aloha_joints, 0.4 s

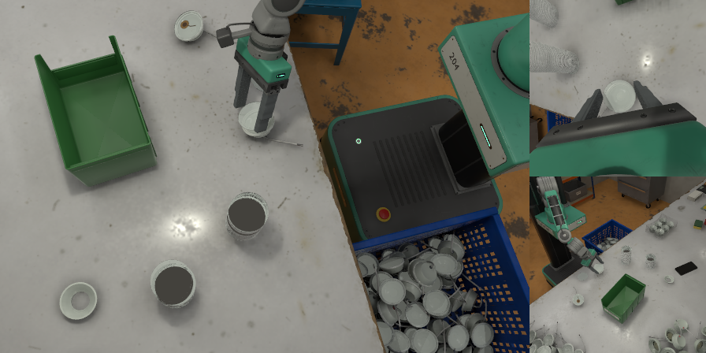R joints 24 33 22 83 -32 34 162, 592 -61 64, 22 39 -90, 29 -90 -32, 68. Torso joints 510. Camera 742 303 895, -16 -26 -95, -96 25 10
[0.410, 0.568, 0.390, 1.453, -0.565, 0.597, 2.825, 0.62, 0.510]

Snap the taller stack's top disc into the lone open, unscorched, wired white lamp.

[0.411, 0.582, 0.407, 1.458, -0.561, 0.562, 2.806, 0.57, 0.510]
